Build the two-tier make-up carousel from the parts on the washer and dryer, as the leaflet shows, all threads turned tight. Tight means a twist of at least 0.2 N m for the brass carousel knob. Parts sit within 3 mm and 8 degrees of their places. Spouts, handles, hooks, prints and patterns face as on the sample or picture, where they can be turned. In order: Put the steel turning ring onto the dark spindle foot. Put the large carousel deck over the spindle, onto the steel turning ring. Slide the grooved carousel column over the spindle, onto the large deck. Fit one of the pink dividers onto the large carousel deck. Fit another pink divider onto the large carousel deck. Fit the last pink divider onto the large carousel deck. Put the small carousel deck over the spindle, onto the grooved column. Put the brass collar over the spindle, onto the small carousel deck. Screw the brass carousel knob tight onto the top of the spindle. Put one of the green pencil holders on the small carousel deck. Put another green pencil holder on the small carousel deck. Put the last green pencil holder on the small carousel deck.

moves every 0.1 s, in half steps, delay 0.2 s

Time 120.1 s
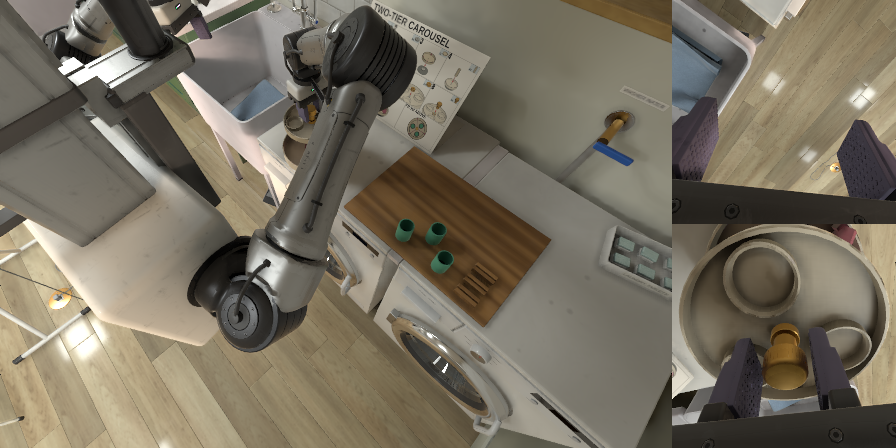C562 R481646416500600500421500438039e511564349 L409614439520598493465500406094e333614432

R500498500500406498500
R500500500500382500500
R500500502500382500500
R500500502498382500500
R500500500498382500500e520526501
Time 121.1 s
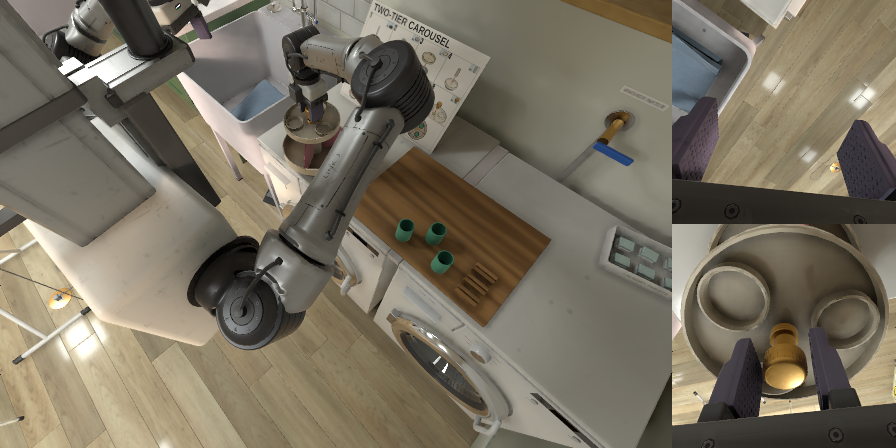C562 R481646417500600500576500435039e522577350 L409614439520598493465500406094e333613432

R498500500500382498500
R498500500500382498500
R500500500498382500500e508520503
R500502500498382500500
R500500500500382500500
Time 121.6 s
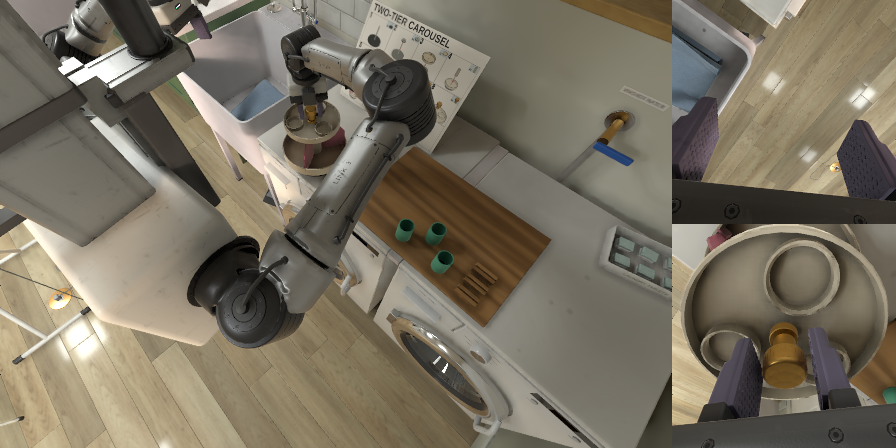C562 R481646416501600500594499534039e525583350 L409614439520598493465500406094e333613432

R498500500500380500500
R500500500500380500500
R500500500498380500500
R500500498498382500500e504514500
R500500498500382500500
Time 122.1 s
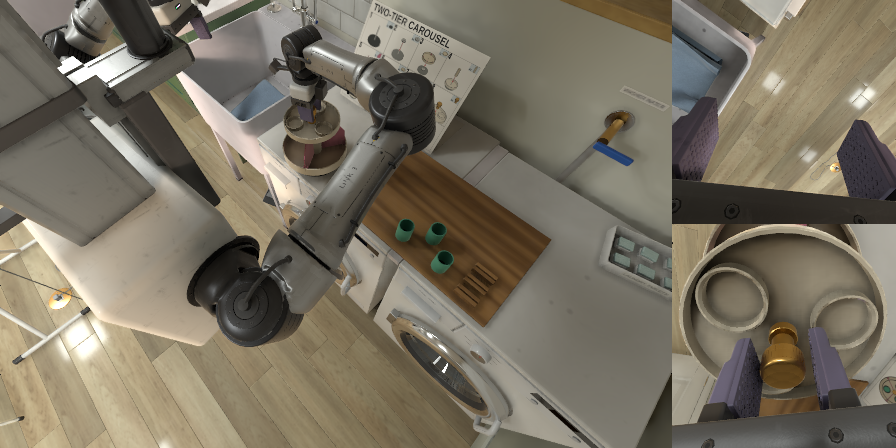C562 R481646416500600500517500599039e528589350 L409614439520598493465500406094e333613432

R500500500500380500500
R500502500500380498500
R500500500500382498500
R500500500500382500500
R502500500498382500486e502508500
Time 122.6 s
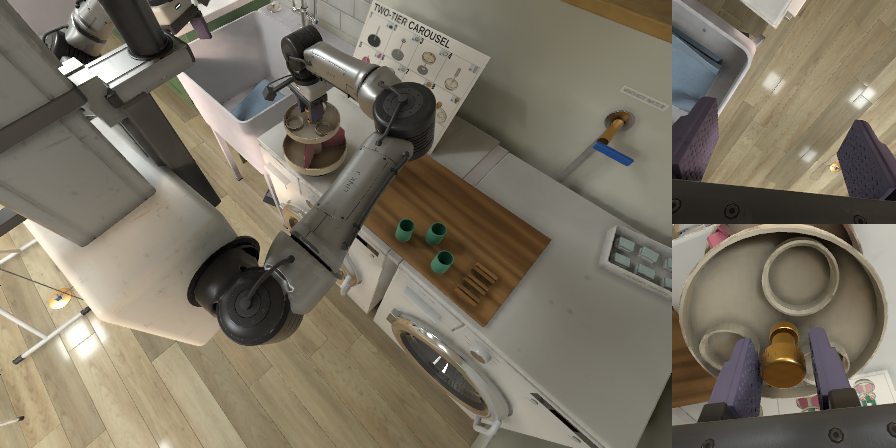C562 R481646416501600501423500564039e529593350 L409614439520598493465500406094e333614432

R502500500498382500500
R500500500500388498500
R500502500500428500500
R500500500500470500500
hold
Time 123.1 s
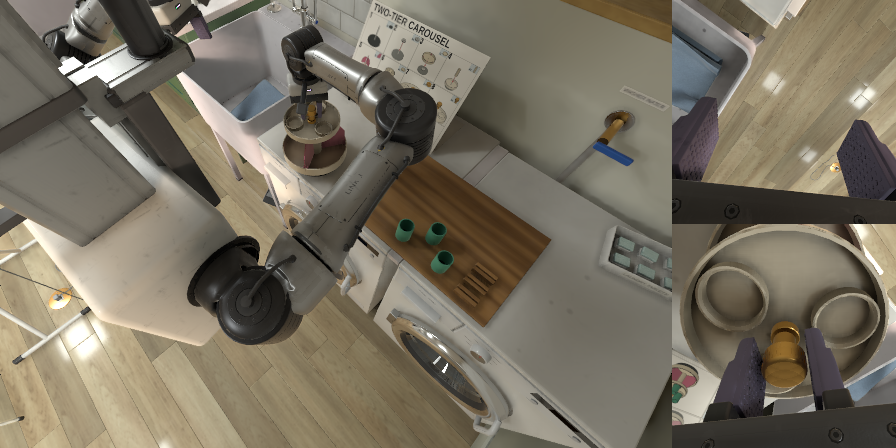C562 R481646416501600501403501477029e529596350 L409614439520598493465500406094e333613432

hold
R502500500500502500495
hold
R502500500500500500500
hold
hold
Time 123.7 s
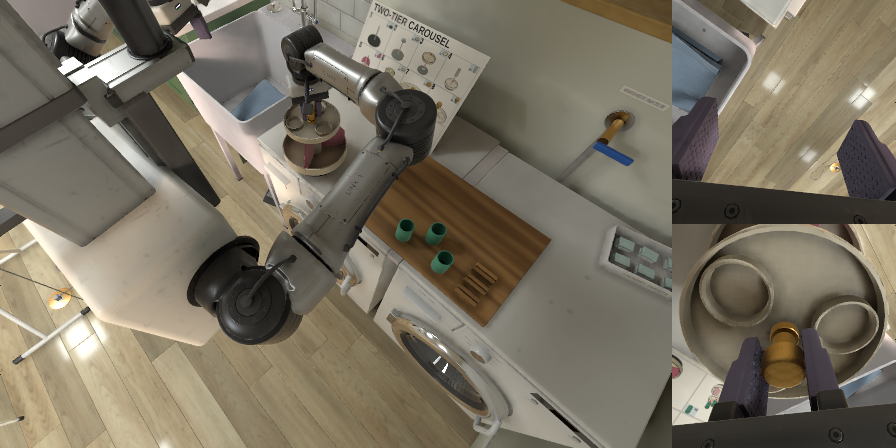C562 R481646416501600501403501475029e529596350 L409614439520598493465500406094e333613432

R500500500500546500500
R500500500500594500500
R500500500500618500500
R500500500500618500500e496484500
R500500500502618500500
R500500500502618500500
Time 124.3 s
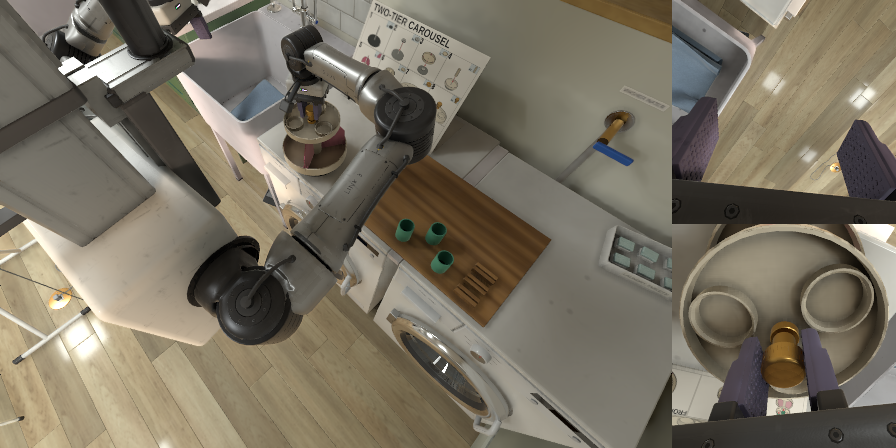C562 R481646416501600500411501546029e529594350 L409614439520598493465500406094e333613432

R500500500502618500500
R498500502502618502500e496482498
R498500502502618500500
R498500502502620500500
R500500502502620500500
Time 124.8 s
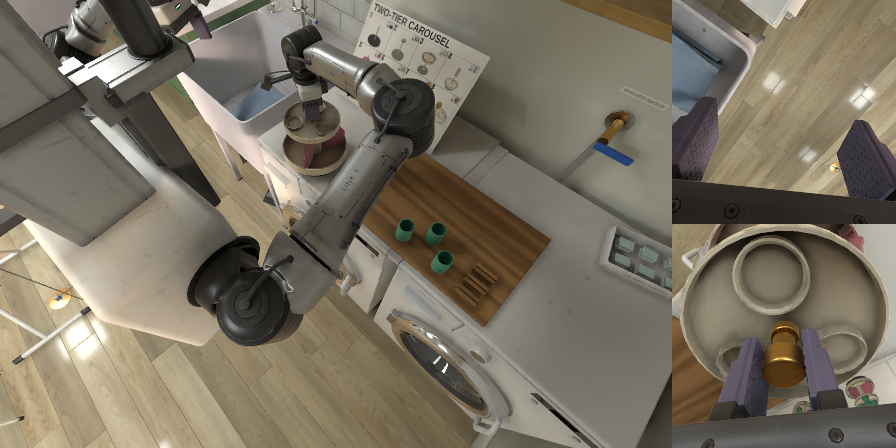C562 R481646416501600500495500600029e528589350 L410614439520598493465500406094e333614432

R500502502502618500500
R500502504504618500500e492476499
R500502504504620500500
R500502504502620498500
R502502504502620498500
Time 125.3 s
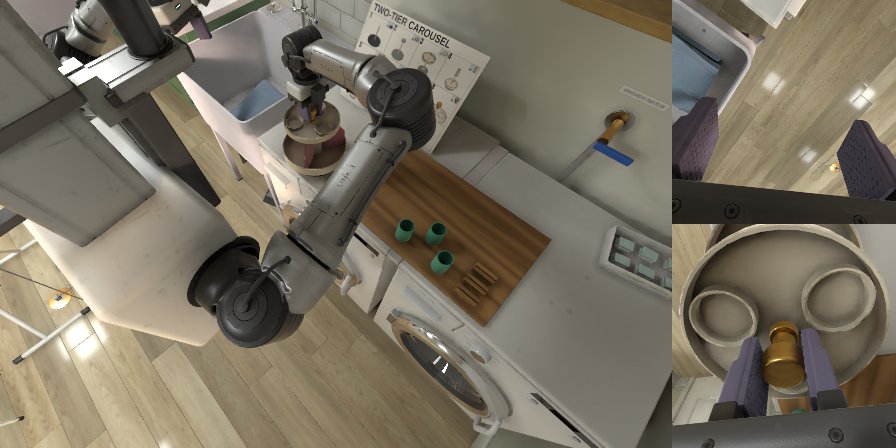C562 R481646416500600500584500554029e526585350 L410614439520598493465500406094e333613432

R502502504502618498500
R502502504502618498500
R502502504502618498500e484470499
R502502504502620498500
R502502502502620498500
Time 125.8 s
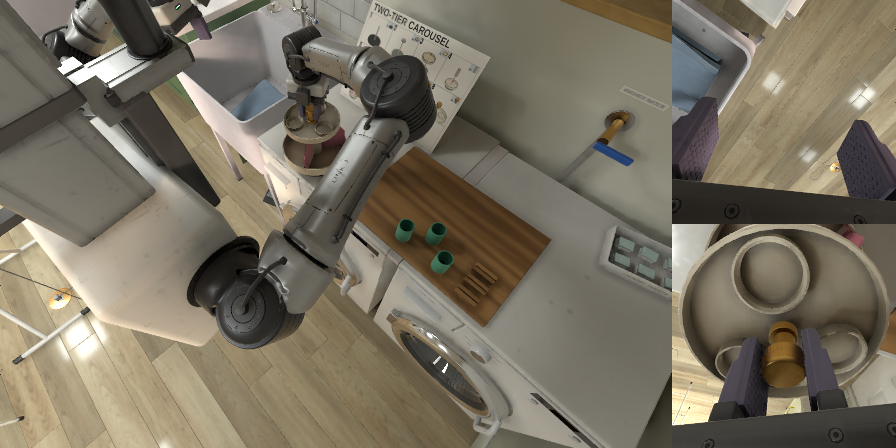C562 R481646416500600500589500455029e523579350 L409614439520598493465500406094e333613432

R502502502502620498500
R502502502500618498500
R502502502500618500500
R502502502500618500500
R502502500500618500500e468464500
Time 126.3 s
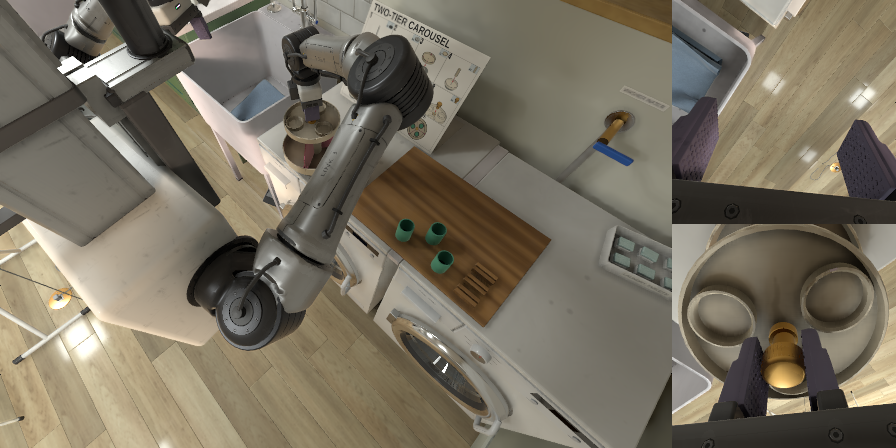C562 R481646416500600500505500400029e519572349 L409614439520598493465500406094e333613432

R502502500500620498500
R502502500500612498510
R502502500500574498500
hold
hold
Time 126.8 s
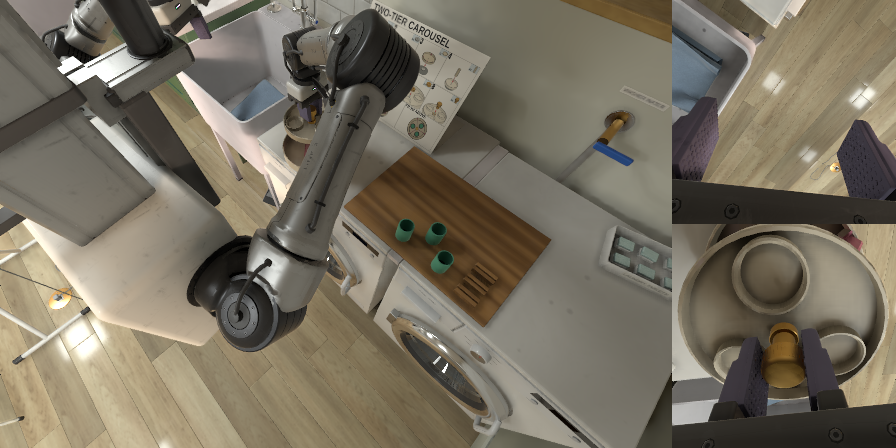C562 R481646416500600500423500436031e511564349 L409614439520598493465500406094e333613432

hold
hold
R500500500500454500500
R500498500500408500500
R502500500500384500500
R500500500500380500500
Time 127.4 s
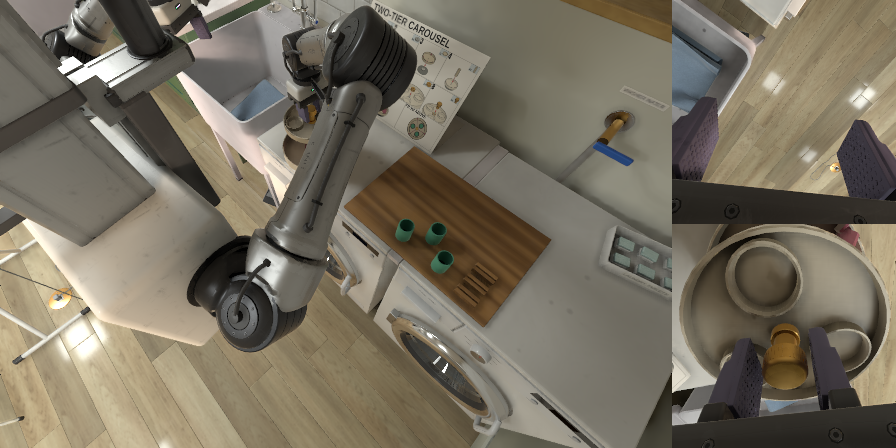C562 R481646416501600500436501423039e514566349 L409614439520598493465500406094e333613432

R500500502500380500500
R500500502498382500500
R500500502498382500500
R500500500500380500500
R500500500500382500500
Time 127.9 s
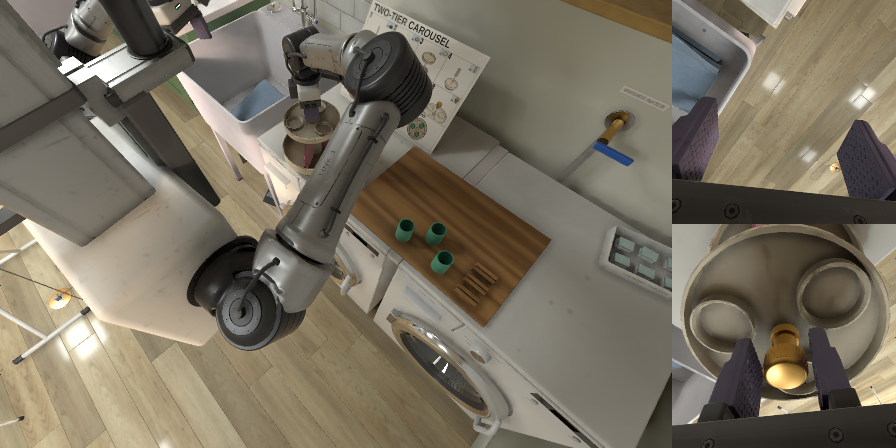C562 R481646417501600500534500406039e521575350 L409614439520598493465500406094e333613432

R500502500500382500500
R498502500500382500500
R498500500500382500500
R498500500500382500500e508518501
R500500500500380498500
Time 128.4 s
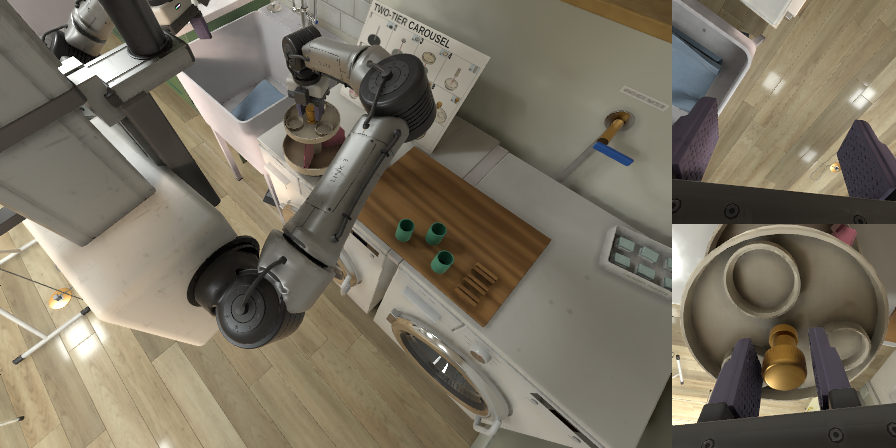C562 R481646417500600500598500482039e525582350 L409614439520598493465500406094e333613432

R500500500500380498500
R500500500498382500500
R500500500498382500500
R500500500500382500500
R500500498500382500500
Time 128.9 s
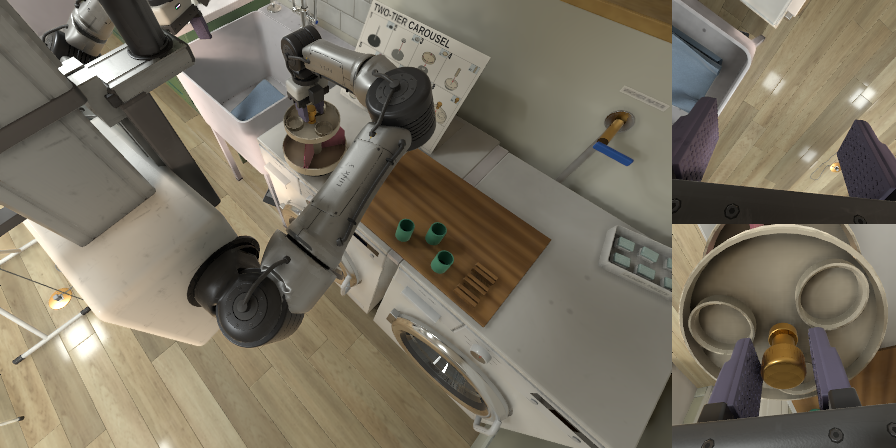C562 R481646417501600500564500577039e527587350 L409614439520598493465500406094e333613432

R500502498498382500500e504512500
R498500500498380500500
R498500500500382500500
R500500500500382500500
R502500498500382500500
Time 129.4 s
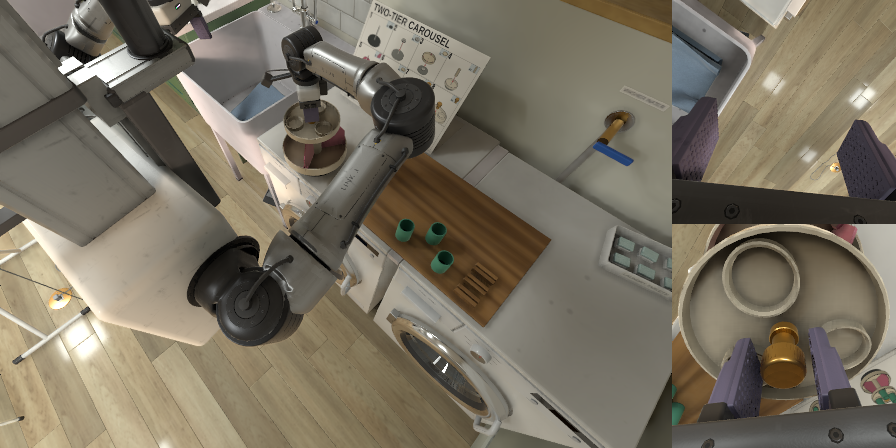C562 R481646416500600500466500594039e528592350 L409614439520598493465500406094e333613432

R502500500500380500500
R500500500500380498485
R500500500500380498500
R500502500498390500500
R502500500498428500500
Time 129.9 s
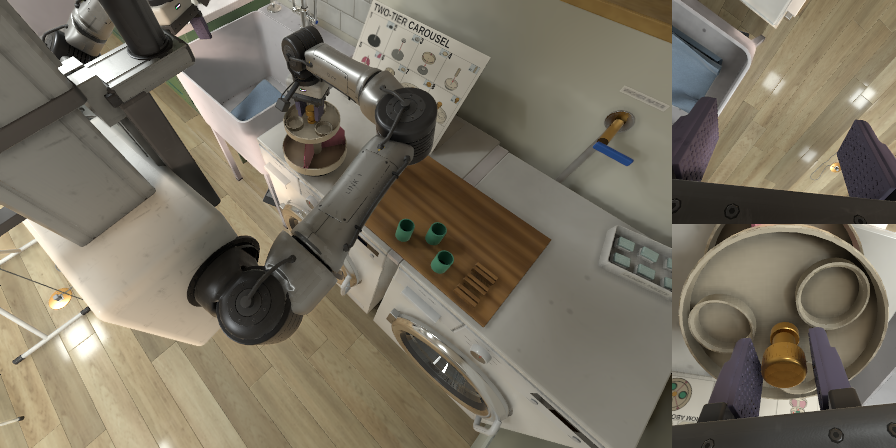C562 R481646416501600501402501517039e529596350 L409614439520598493465500406094e333613432

Re498492500
hold
R500500500500500500492
hold
hold
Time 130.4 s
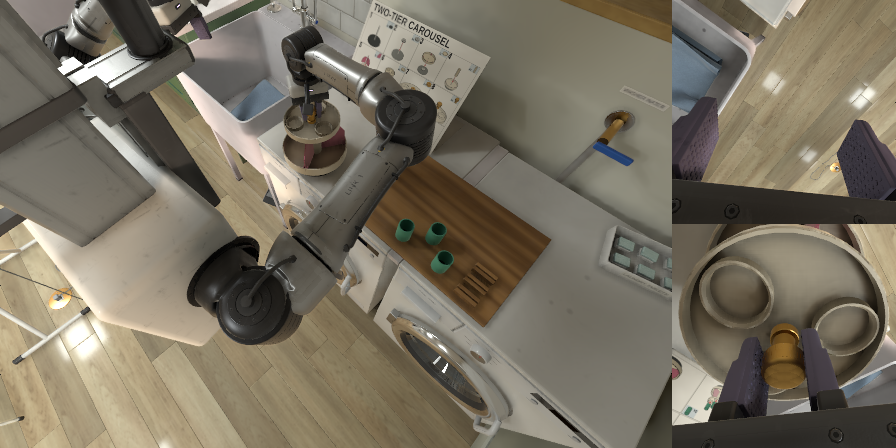C562 R481646416500600500403500475028e529596350 L409614439520598493465500406094e333613432

R500502500500546500500
R500502500500594500500
R500504502502618500500
R500506502502618500500
R500508502502618500500
R500508502502618500500
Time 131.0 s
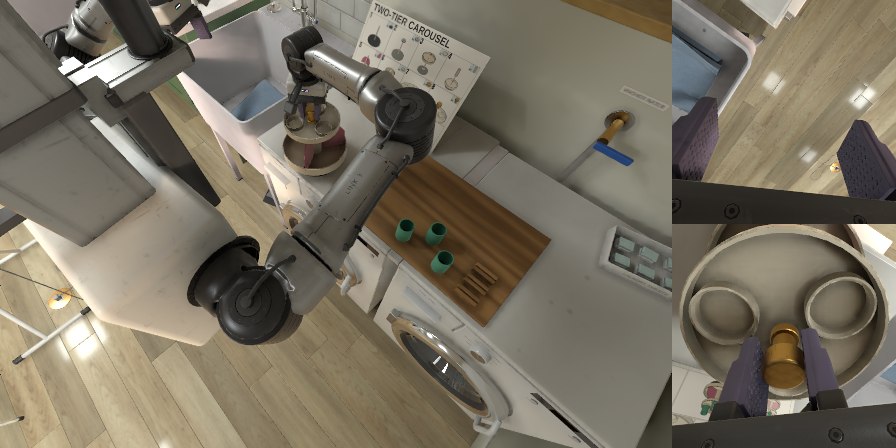C562 R481646416500600500407500536028e529594350 L409614439520598493465500406094e333613432

R500510502502618500500
R500510502502620500500e494484502
R500510502502620500500
R500510502502620500500
R500510504502618498500
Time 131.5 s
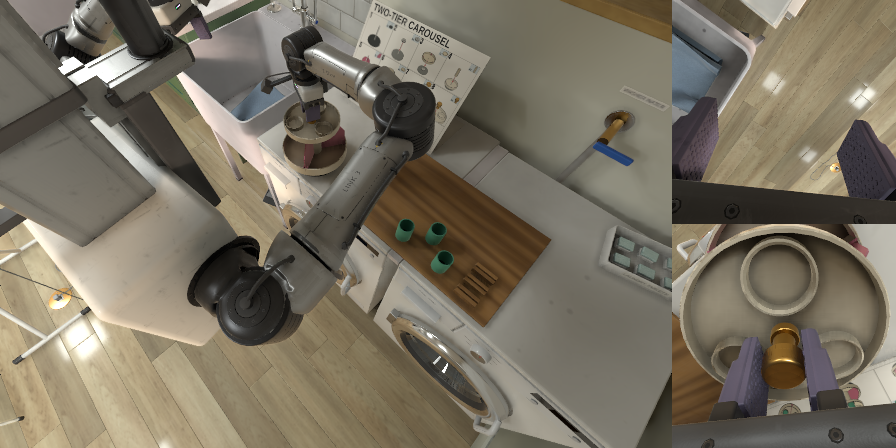C562 R481646416500600500485500599028e528590350 L409614439520598493465500406094e333613432

R500510504502618498500
R500510504502618498500
R500510504502620498500e492480499
R502510504502620498500e490478499
R502510504502618498500e490478499
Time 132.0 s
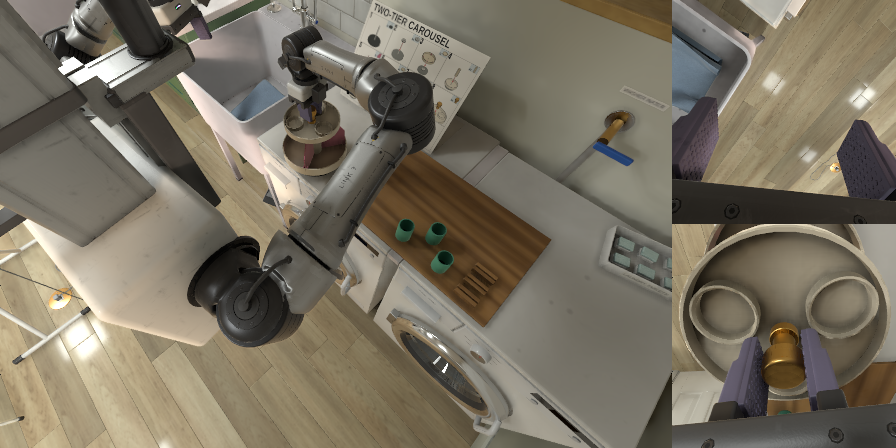C562 R481646416500600499578500563028e526586350 L409614439520598493465500406094e333613432

R502510504502618498500e490480499
R502510504502620498500e488478501
R502510502502620498500
R502510502502620498500
R502510502502618498500
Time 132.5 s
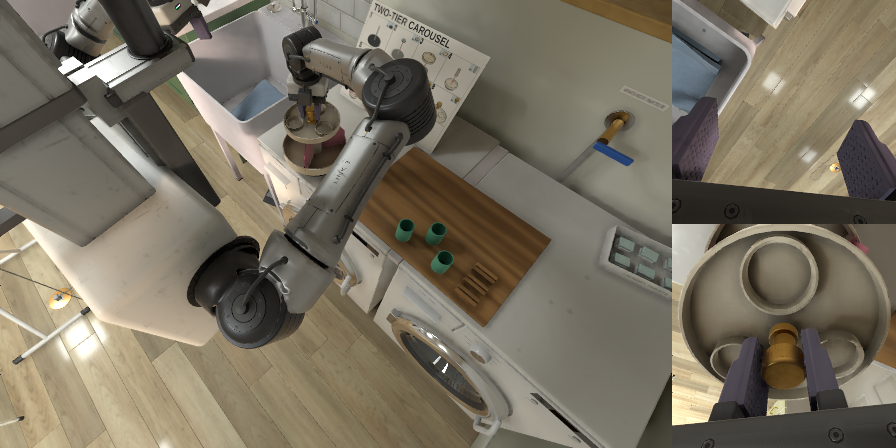C562 R481646416500600500593500464028e524580350 L409614439520598493465500406094e333613432

R502510502500618498500
R502510502500618498500
R502510502500618498500
R502510502500618498500e472470502
R502510500500620498500e468466502
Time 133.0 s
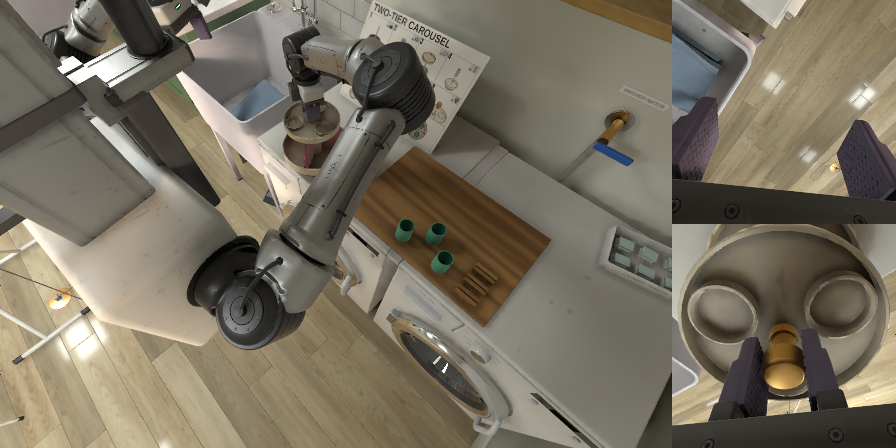C562 R481646416500600500516500401028e520574349 L409614439520598493465500406094e333613432

R502510500500620500500
R502510500500612500510
R502510500500574498500
hold
hold
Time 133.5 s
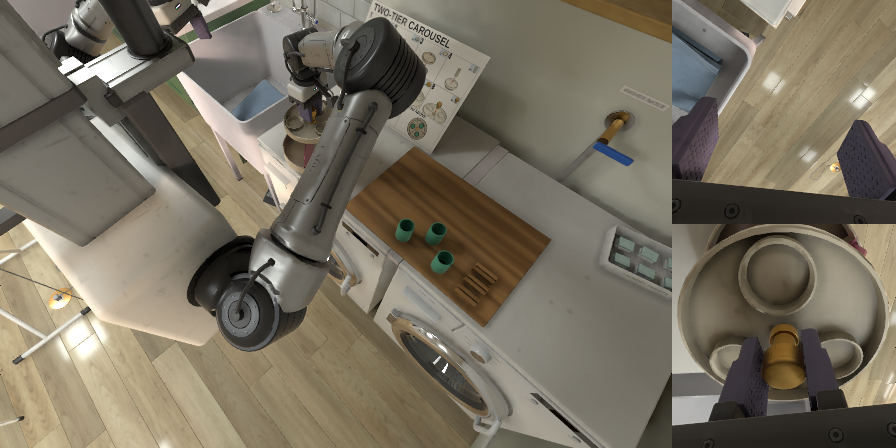C562 R481646416500600500425500434028e513566349 L409614439520598493465500406094e333613432

hold
hold
hold
hold
R500498500500454500500
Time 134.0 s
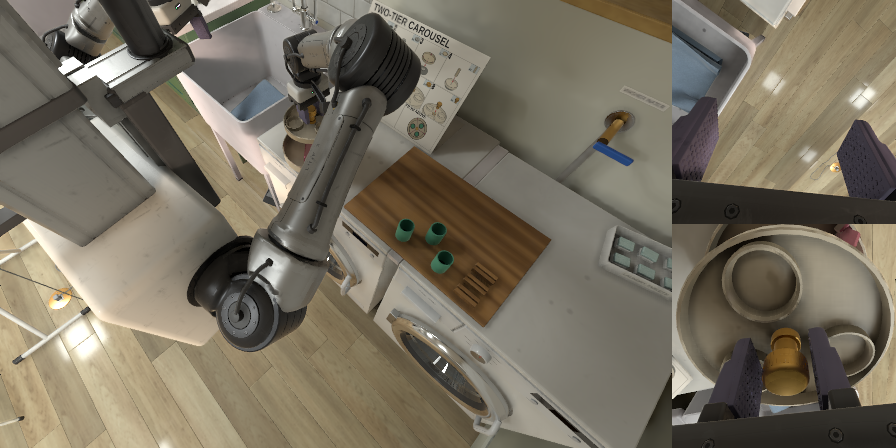C562 R481648416501600500422501438038e513566350 L409613439520598493465500406094e333613432

R500498502500408500500
R500498502500384500500
R500498500500382500500
R500498500498380500500
R500498502498380500500
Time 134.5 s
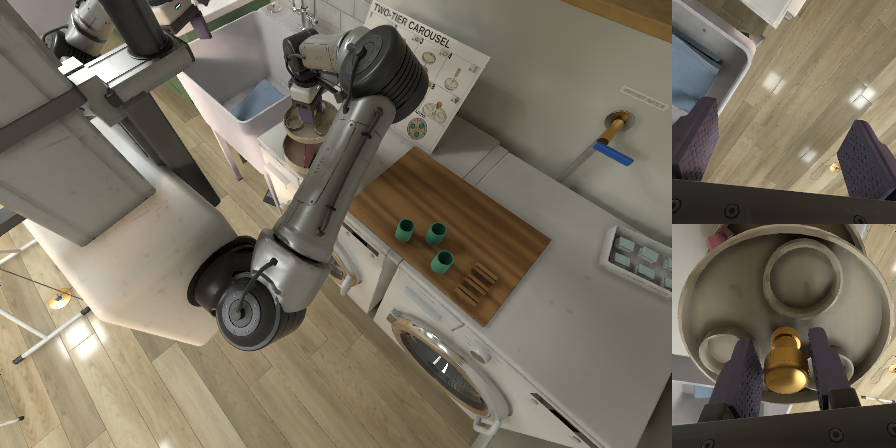C562 R481647416501600501482501402038e518571350 L409614439520598493465500406094e333613432

R500498502500382500500
R500498500500382500500
R500498500500382500500
R500500502500382500500
R498500502500382500500
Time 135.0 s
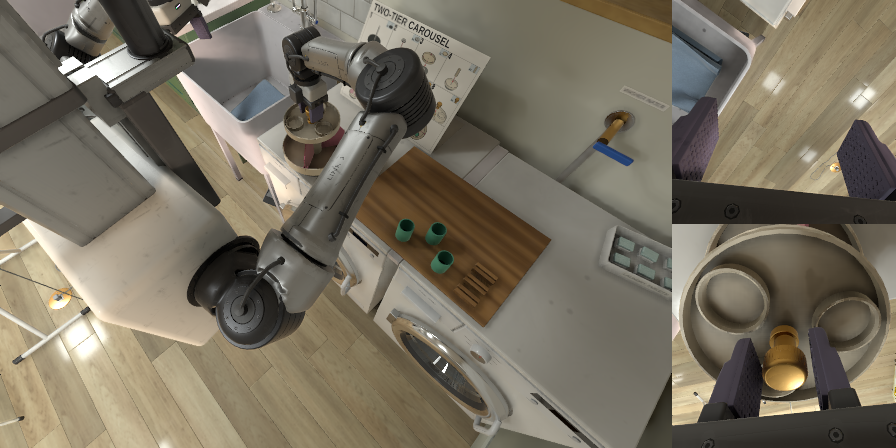C562 R481646417501600500577500436038e524579350 L409614439520598493465500406094e333613432

R498500500500380500500e508520503
R498500500500380500500
R500500500500382498500
R500502498500382498500
R500500498498382500500
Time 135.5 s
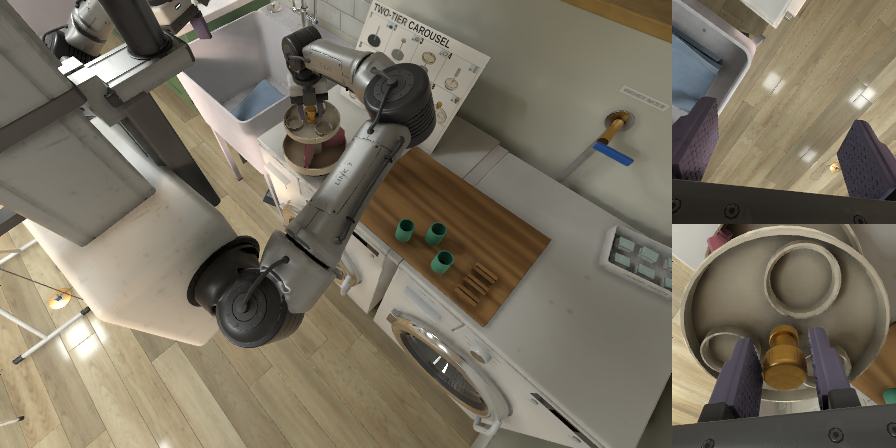C562 R481646417501600501594499534038e526585350 L409614439520598493465500406094e333613432

R498500500498382500500
R500500500500382500500
R500502498500380500500e504512500
R500500498500382500500
R498500500500382500500
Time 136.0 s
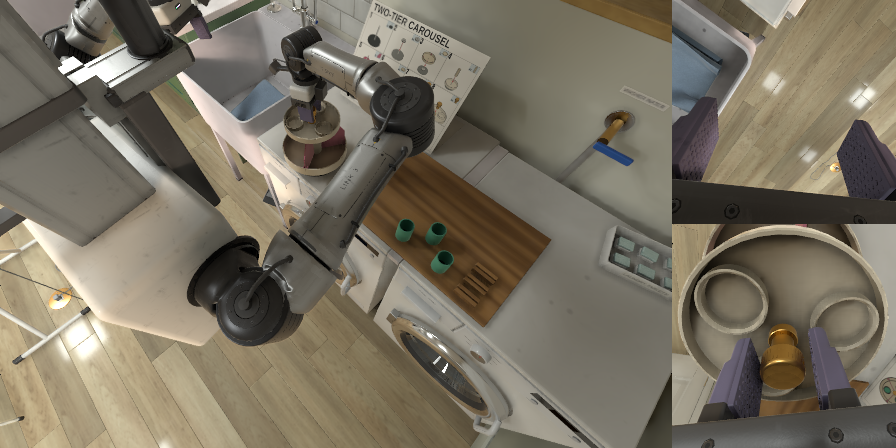C562 R481646416500600500518499598038e528590350 L409614439520598493465500406094e333613432

R500500500498380500500
R502502500498380498500
R502500500500382498500
R500500498500382500500
R500500498500382500485
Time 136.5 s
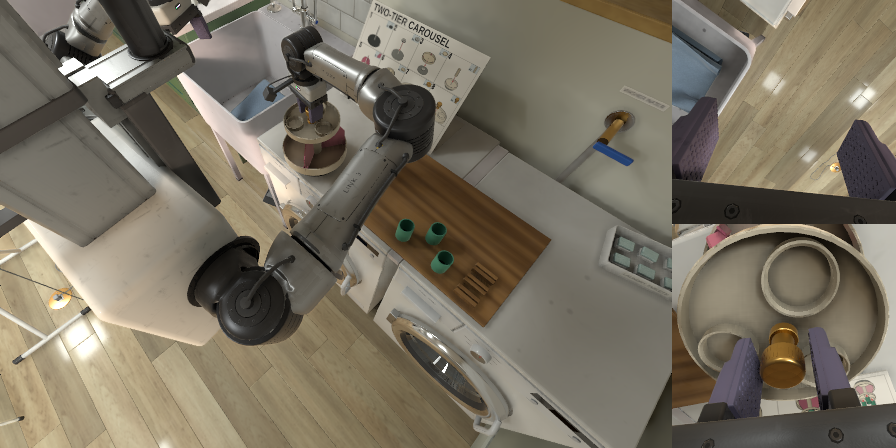C562 R481646416501600500423500564038e529594350 L409614439520598493465500406094e333614432

R502500500498382500500e500506502
R502500500498390500500
R500500502500428500500
R500502500500470500500
hold
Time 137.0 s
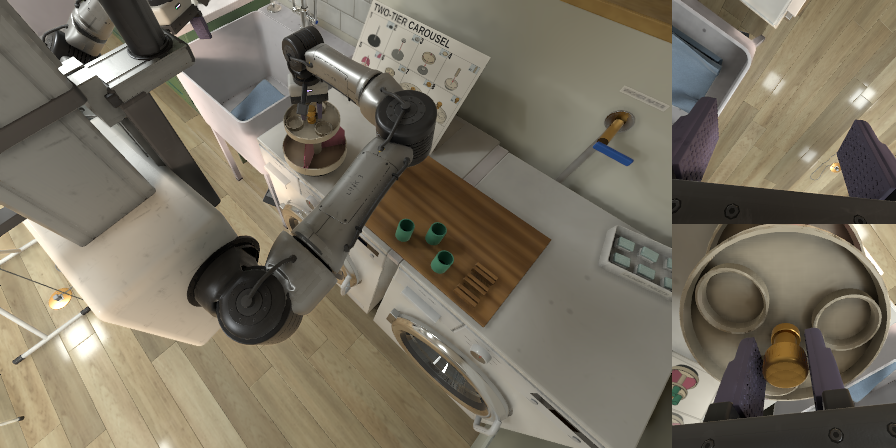C562 R481646416500600500403500478029e529597350 L409614439520598493465500406094e333613432

hold
R502500500500500498492
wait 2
R500502500500548498500
R500504500500594500500
R500506500502616500500
R500506500502614498500
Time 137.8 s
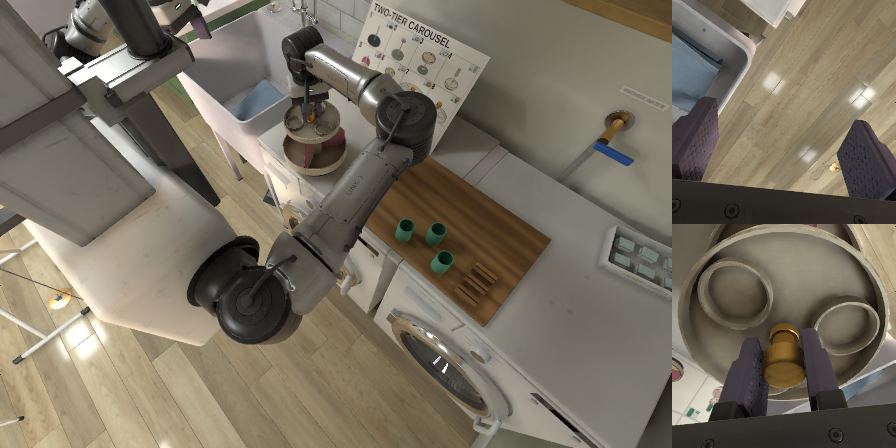C562 R481646416500600500400500495028e529596350 L409614439520598493465500406094e333613432

R500508500500590500500
R500508500500560500500
R500508500500544500500
R500510500500540500500e496492502
R500510500500540500500e496492502
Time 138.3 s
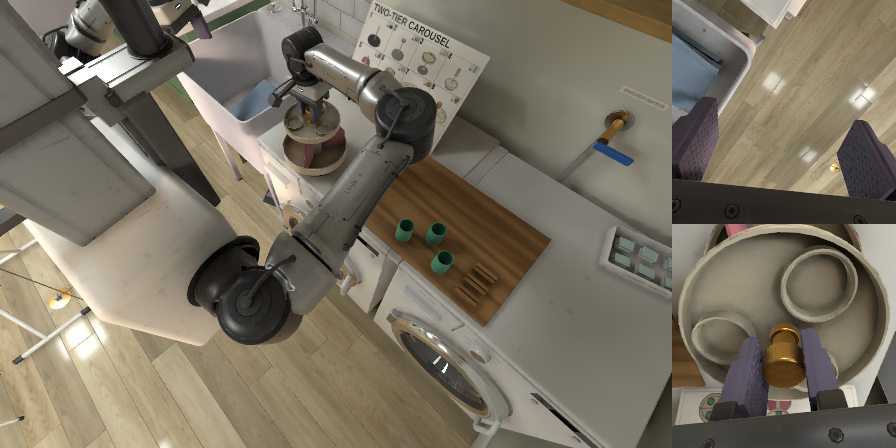C562 R481646416500600500425500566028e529595350 L409614439520598493465500406094e333613432

R500510500500544500500
R498510502500570500500
R498510502500594500500
R498510502500584500500
R500510502502560500500
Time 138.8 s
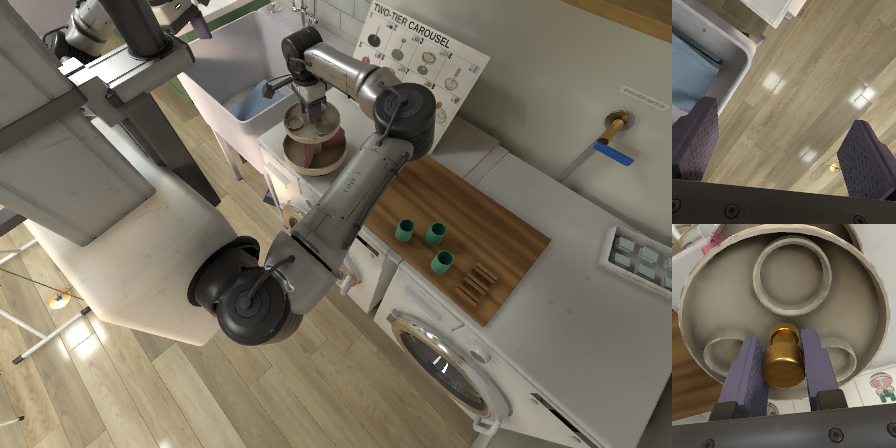C562 R481646416501600500464500593028e528592350 L410614439520598493465500406094e333614432

R500500500500488500500
hold
hold
hold
hold
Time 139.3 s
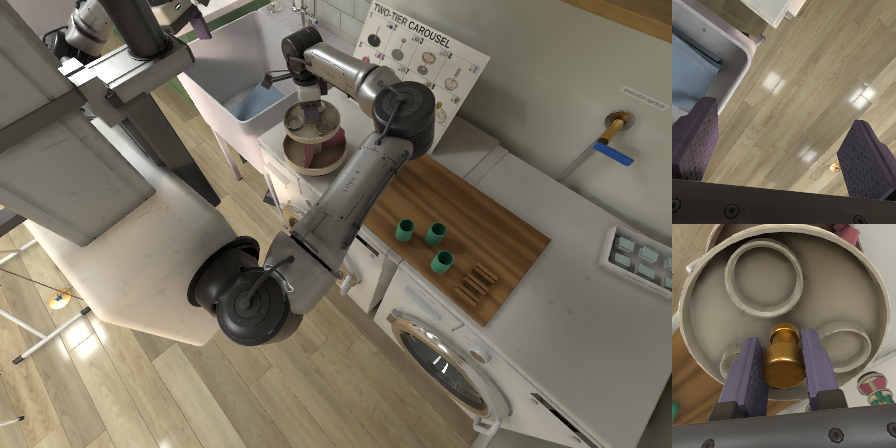C562 R481646416501600500482500598028e528592350 L409614439520598493465500406094e333614432

R498504500
R498506500500502500500
R498506500500512500500
R500508500500526500500
R500508500500534500500
R500508500500536500500
R498506500500534500500
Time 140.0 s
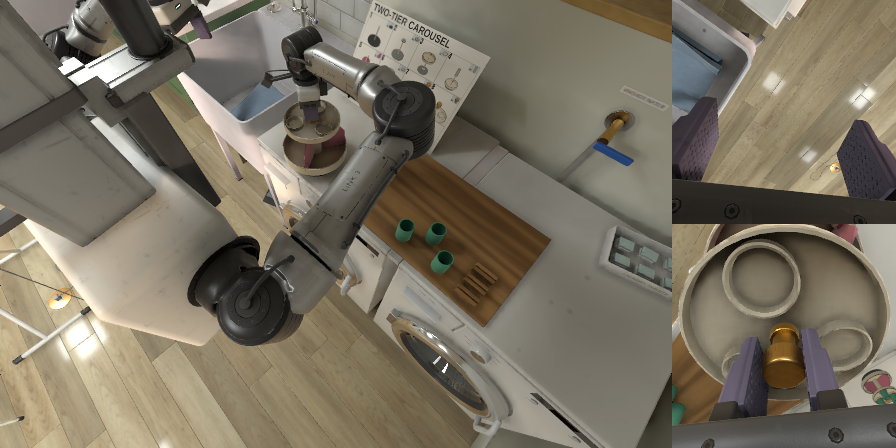C562 R481646416501600500493500600028e528592350 L409614439520598493465500406094e333614432

R498506500500532500500
R498506500500522500500
hold
hold
R500506500500510500500
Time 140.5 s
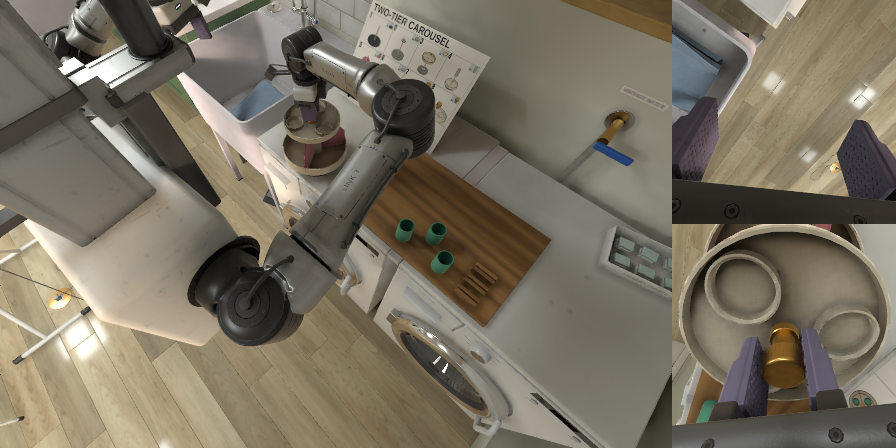C562 R481646416501600500518500598028e528591350 L409614439520598493465500406094e333614432

R500506500500520500500
R498506500500524500500
R498506500500524500500
R498506500500524500500
R498506500500524500500
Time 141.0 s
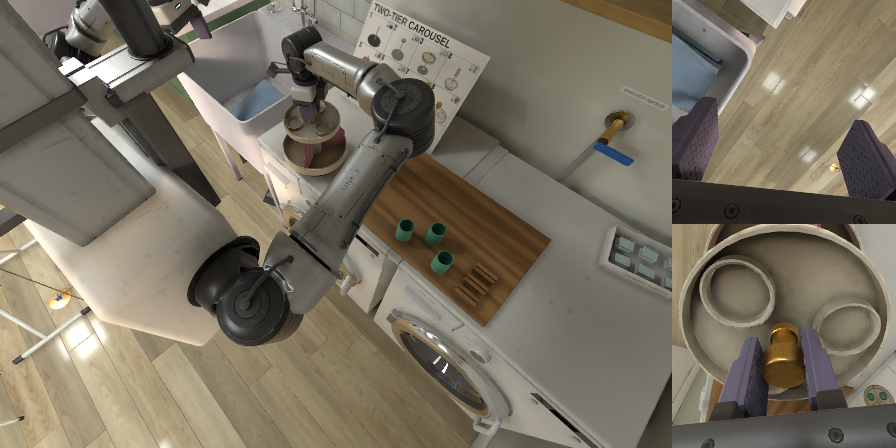C562 R481646416501600500530500595028e528590350 L409614439520598493465500406094e333614432

R500506500500516500500
hold
hold
R498504500
R498500500
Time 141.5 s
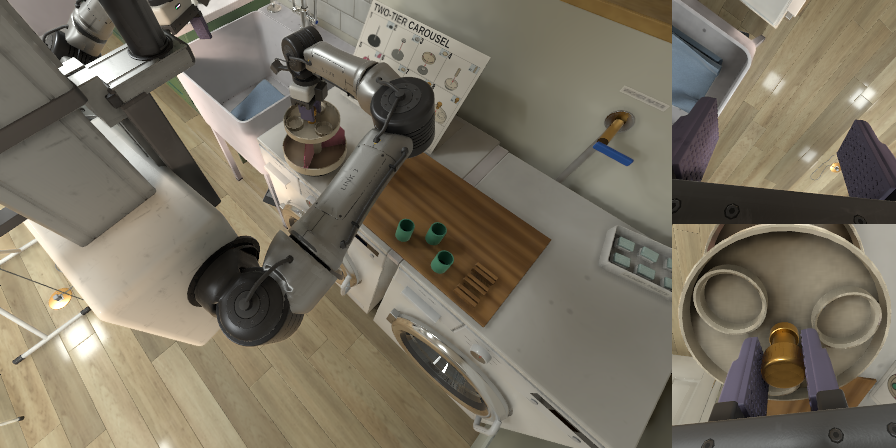C562 R481646416501600500542500591028e528590350 L409614439520598493465500406094e333614432

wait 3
R498502500500542500500
R498502500502584500500e494482500
R498504502502606500500
R498506502502604500500
R500500500500488500500
R500500498
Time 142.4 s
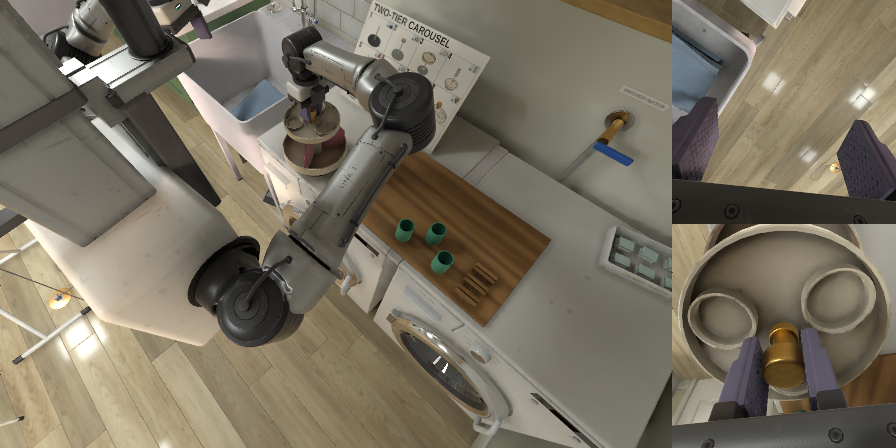C562 R481646416500600500583500556029e527587350 L410614439520598493465500406094e333614432

hold
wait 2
R500504498
R500506498500500500500
R500506498500510500500
R500508498500524500500
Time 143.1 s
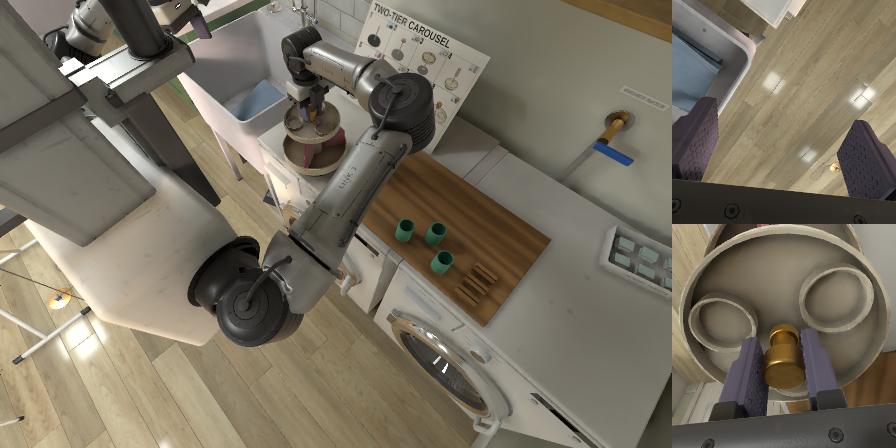C562 R481646416500600500575500566028e527588350 L409613439520598493465500406094e333614432

R500508498500534500500
R500508498500538500500
R500508498500538500500
R500508498498536500500
R500506496498526500500
